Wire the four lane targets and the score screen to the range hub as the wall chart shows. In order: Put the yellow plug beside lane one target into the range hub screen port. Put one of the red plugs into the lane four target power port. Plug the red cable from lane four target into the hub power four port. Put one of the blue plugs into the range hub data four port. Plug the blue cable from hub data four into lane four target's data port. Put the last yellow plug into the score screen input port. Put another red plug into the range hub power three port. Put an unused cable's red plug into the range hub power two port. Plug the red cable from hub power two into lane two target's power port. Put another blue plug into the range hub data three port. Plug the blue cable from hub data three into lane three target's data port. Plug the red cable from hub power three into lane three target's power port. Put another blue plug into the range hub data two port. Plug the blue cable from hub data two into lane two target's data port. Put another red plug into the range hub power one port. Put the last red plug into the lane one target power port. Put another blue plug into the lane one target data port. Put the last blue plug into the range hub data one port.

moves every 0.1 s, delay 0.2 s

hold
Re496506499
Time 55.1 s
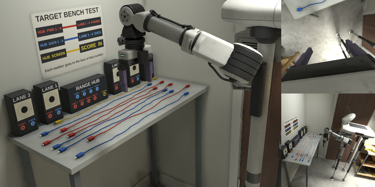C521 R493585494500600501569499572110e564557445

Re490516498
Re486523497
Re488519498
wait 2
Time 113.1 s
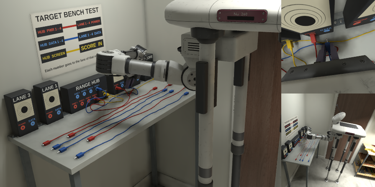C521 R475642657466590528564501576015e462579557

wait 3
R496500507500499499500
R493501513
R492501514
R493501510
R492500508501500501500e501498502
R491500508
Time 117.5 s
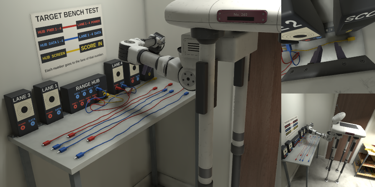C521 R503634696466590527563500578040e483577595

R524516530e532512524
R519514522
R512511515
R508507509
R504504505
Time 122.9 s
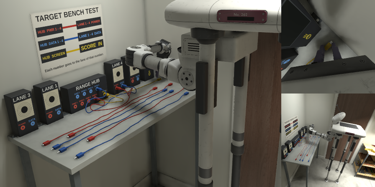C521 R523645709489590542597501525025e490586603

R500499500500521500500
R500499500500520500500
R500499500500520500500e495503495
R500500499500520500500
R500499499500521500500
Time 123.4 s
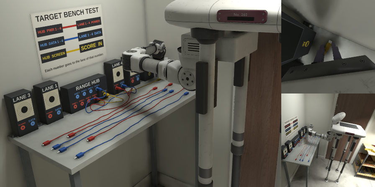C521 R523644709504590544599501490025e485589599

R500499499499521500500
R500499500500520500500
R500499500500519500500
R500500500500518500500
R499499500500516500500
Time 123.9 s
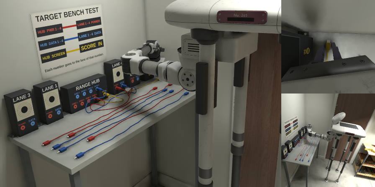C521 R523644709519590540590501456025e485592598

R500500500500513500500e504502504
R500500500500509500500
R500500500500505500500
hold
R500500500500501500500
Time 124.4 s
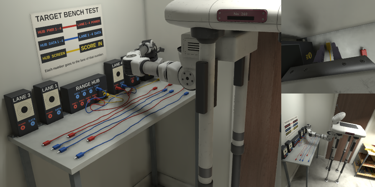C521 R523643709527590534577501436025e486595600

hold
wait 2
R499507500500501500500
R498514501499502500500
R499517501
R500513500500501500475
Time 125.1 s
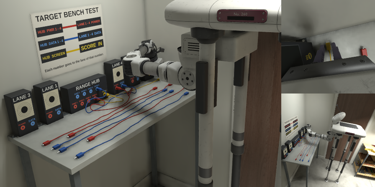C521 R523644708528590534576501435025e486595600

R499508499
hold
R500501500
hold
hold
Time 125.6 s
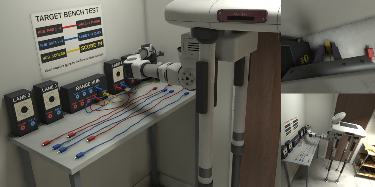C521 R522650708529590533575500434025e487599600

hold
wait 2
R500493500500497500500
R500486500500493500500e496487497
R501483500500487500500
R502486499500482500500
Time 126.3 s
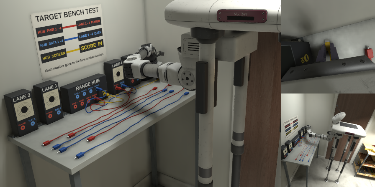C521 R522648709528590533577500436015e487598600

R502489498500480499500
R501489498500479500500
R501488498500479500500
R502488499500480500500e500482499
R501489498500480500500
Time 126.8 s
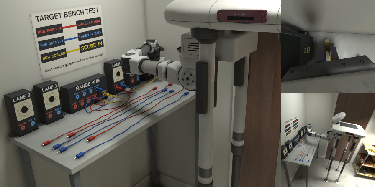C521 R523642708516590541593500463015e484592598

R501489498500479500500
R501489498500479500500
R500491498500479500500
R499494498500479500500
R497497499500479500500
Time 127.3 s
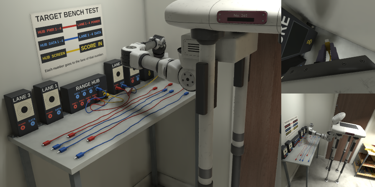C521 R523636707501590544600500498015e485584598

R496501500500480500500e508491506
R494504500500480500500
R493506500500479500500
R492508500500479500500
R492509500500479500500
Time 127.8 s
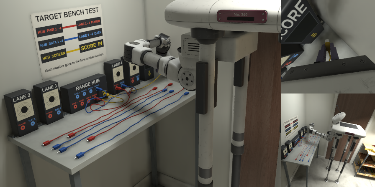C521 R521636707486590541594500533015e488580601

R492509500500479500500
R493508500500480500500e511499508
R493507500500481501500
R494506500500484501500
R495506500500487500500
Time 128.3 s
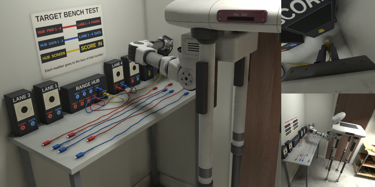C521 R517640706472590534577500564015e493581605

R496504500500491500500
R498502500500495500500
R499501500500498500500
hold
hold
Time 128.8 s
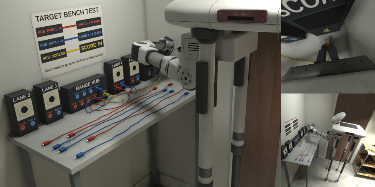C521 R515642706466590528564500576015e496582608

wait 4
R497499506
R493499512
R491499514
R492500511
R492500509
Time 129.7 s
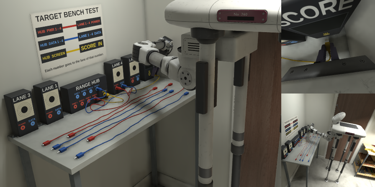C521 R514642709467590528564500577015e498582609

R492500508
R491500507501500501500
R490500509
R491500508e502496501
Re501496500
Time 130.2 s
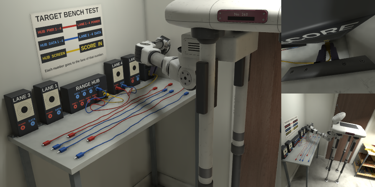C521 R511642712467590527564500577015e500584611

hold
hold
hold
R498500502
R501500499501500500500
hold
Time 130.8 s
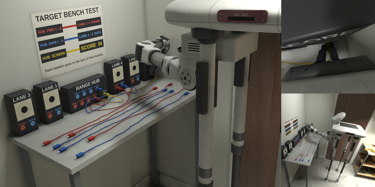C521 R510642713467590527564500577015e501583611

R501500499
hold
hold
R500500499500500500510
R500500500
hold
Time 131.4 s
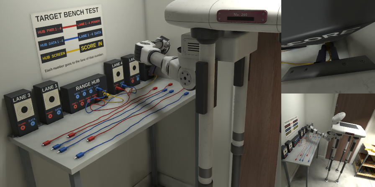C521 R510642713467590528564500577015e500583611

hold
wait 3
R502493497500502500500
R504486494500506500500
R507483489500512500500
R510487485500517500500
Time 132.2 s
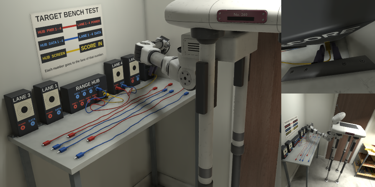C521 R510641713467590528565500576025e500583610

R513490482500519500500
R513490481500520500500e478491482
R511491480500520500500e479491482
R508492480500520500500e479494481
R505495480499520500500e478497478
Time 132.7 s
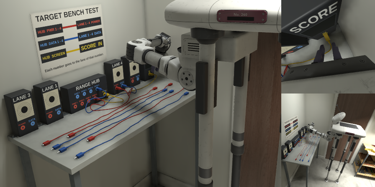C521 R516635705475590537583500556025e490578602

R501496479499520500500
R497498478499520499500
R494499478500520499500
R491502478500519500500
R490502478500519500500e479505472
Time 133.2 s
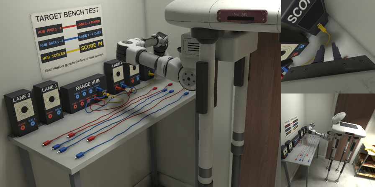C521 R518632695489590543597500524025e479577591

R491504477499520500500e481506473
R492505477499520500500e483507474
R495507478500520500500
R496509479500520500500
R498512479500520500500
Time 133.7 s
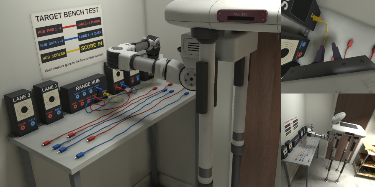C521 R514633684504590544599500490025e470580577

R499514480499520500500
R500515481499519500500
R500514483499517500500e494511487
R501512485500515500500
R501509488500512500500
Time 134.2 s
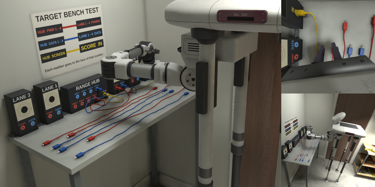C521 R513639673519590539590500457025e464588567

R500507491500508500500
R500504494499505500500
hold
R500501500500501500500
hold
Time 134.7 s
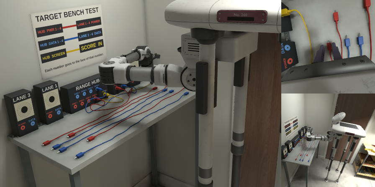C521 R514643668526590535580500441025e463592563

hold
hold
R500507500500502500500
R500514500500504499500
R500518500500504499500
